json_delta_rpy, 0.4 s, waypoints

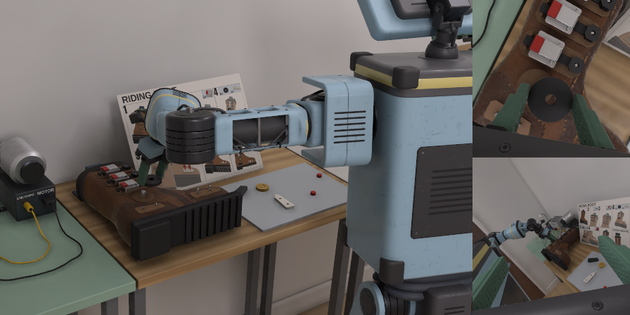R 343 -204 485, 12 99 -7, 93 -14 -35, 110. L 279 591 164, 27 19 -94, 57 -82 0, 53. Base. Camera -1331 857 978, 87 -26 -42, -27 -96 5

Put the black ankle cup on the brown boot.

{"right": {"position": {"x": 0.2, "y": 0.1, "z": 0.0}}, "left": {"position": {"x": -5.6, "y": 21.8, "z": -8.6}, "rotation": {"roll": 0.2, "pitch": 0.0, "yaw": 0.4}, "grip": 0.39}}
